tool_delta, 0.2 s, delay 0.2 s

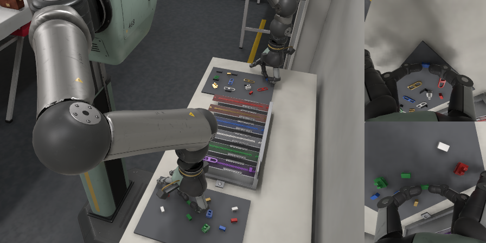R 18 749 491, -1 100 2, -65 -3 76, 11, tips 0 -16 130, 23 103 129, 0 13 131, -23 103 129. L 349 748 1076, -2 100 4, 33 4 -94, 11, tips 0 15 130, 23 -103 129, 0 -13 131, -23 -100 132. Base. Camera 761, 0 67 74, 100 0 0

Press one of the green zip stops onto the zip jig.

R500500499500500500489t500501499i500494505m500497498r500494505 L500500498500500500489t500498498i500506505m500505498r500502502 B500500500
